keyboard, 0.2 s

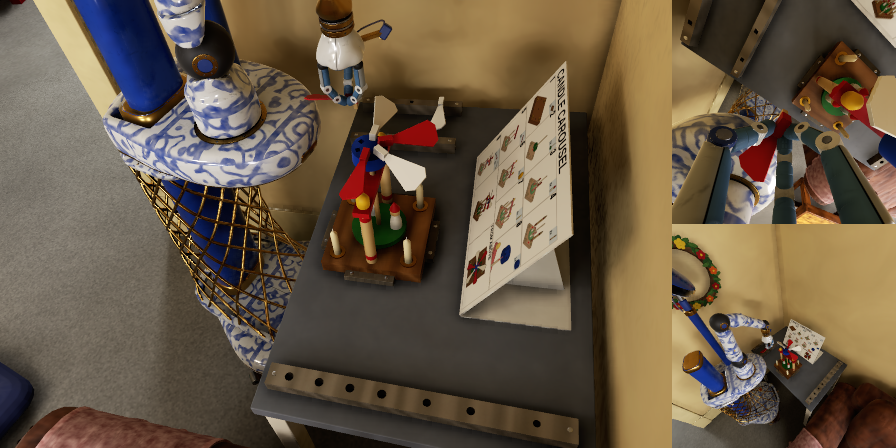R -75 664 892, -2 100 1, -16 1 -99, 5, tips 0 -19 146, 6 3 146, -4 3 146. Base. Camera 1694, -11 75 65, 99 14 0

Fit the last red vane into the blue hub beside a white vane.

> r20 s38 e12 j1 z6
